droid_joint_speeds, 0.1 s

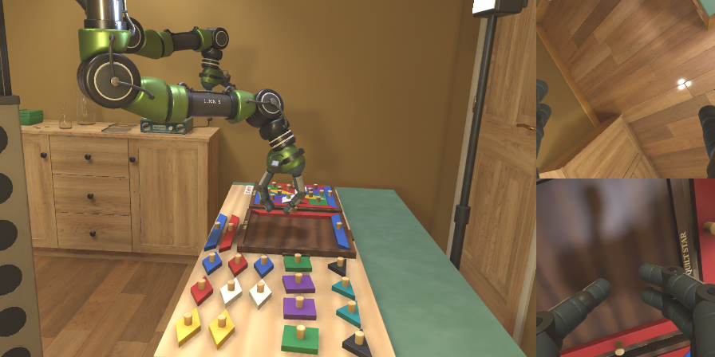R joints 15 -8 94 -26 -63 -128, 421 -348 86, -5 9 -99, -50 86 10, 24, tips 0 -21 145, 12 20 146, -12 20 146. L joints 0 37 61 0 -110 0, 727 221 256, 48 0 -88, -88 0 -48, 126, tips 0 75 145, 12 -74 147, -12 -74 147. Torso joints 831. Base. Camera -350 -1049 427, 70 67 -25, 70 -71 4

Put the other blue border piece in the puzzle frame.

[-0.63, -0.50, 0.41, -0.29, -0.51, 1.04, 0.81, 0.000, 0.000, 0.000, 0.000, 0.000, 0.000, 0.000, 0.000, 0.000, 0.00, 0.00, 0.00, 0.00, 0.00, 0.00, 0.00, 0.000, 0.000, 0.000, 0.000, 0.000, 0.000, 0.000, 0.000, 0.000, 0.000, 0.000, 0.000, 0.00]
